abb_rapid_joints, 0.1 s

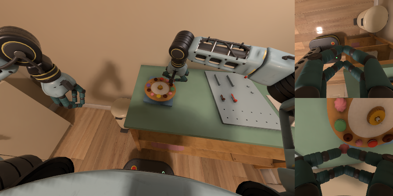R joints 101 27 -96 94 77 -88 -4, 553 -99 93, 36 -13 -92, 33 94 -1, 8, tips 19 -12 109, 19 13 110, -19 6 107, -19 -5 107. L joints 113 89 -91 134 -75 104 36, 323 316 126, 0 -1 -100, 98 -17 0, 0, tips 18 5 130, 19 -8 130, -19 -8 130, -19 5 130. Torso joints 562. Base. Camera 127 9 454, 60 6 -80, 11 -99 0
T_ROB_R: MoveAbsJ [101.4,27.2,-95.6,93.8,77.5,-87.6,-4.3], vmax, fine, tool0;
T_ROB_R: g_MoveTo 8.3;
T_ROB_R: Set_thumb [18.6,-11.5,109.1];
T_ROB_R: Set_index [18.6,13.0,109.6];
T_ROB_R: Set_middle [-18.6,5.7,107.4];
T_ROB_R: Set_ring [-18.6,-5.0,107.1];
T_ROB_L: MoveAbsJ [112.6,89.4,-91.2,133.8,-74.6,104.5,36.4], vmax, fine, tool0;
T_ROB_L: g_MoveTo 0.0;
T_ROB_L: Set_thumb [18.5,5.0,130.1];
T_ROB_L: Set_index [18.6,-8.1,130.4];
T_ROB_L: Set_middle [-18.6,-7.9,129.9];
T_ROB_L: Set_ring [-18.6,5.2,130.5];
Set_torso [561.9];
Set_base [0.0,0.0,0.0];

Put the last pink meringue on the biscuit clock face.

T_ROB_R: MoveAbsJ [100.2,15.1,-95.0,82.8,77.7,-83.7,-12.0], vmax, fine, tool0;
T_ROB_R: g_MoveTo 0.0;
T_ROB_R: Set_thumb [18.6,-3.6,103.2];
T_ROB_R: Set_index [18.6,1.5,100.9];
T_ROB_R: Set_middle [-18.6,-2.1,101.5];
T_ROB_R: Set_ring [-18.6,2.8,101.2];
T_ROB_L: MoveAbsJ [112.4,89.6,-91.3,133.9,-74.7,104.3,36.3], vmax, fine, tool0;
T_ROB_L: Set_thumb [18.5,3.8,129.1];
T_ROB_L: Set_index [18.6,-5.1,128.7];
T_ROB_L: Set_middle [-18.6,-3.7,129.2];
T_ROB_L: Set_ring [-18.6,1.6,128.9];
Set_torso [563.3];
Set_base [0.2,0.2,0.0];
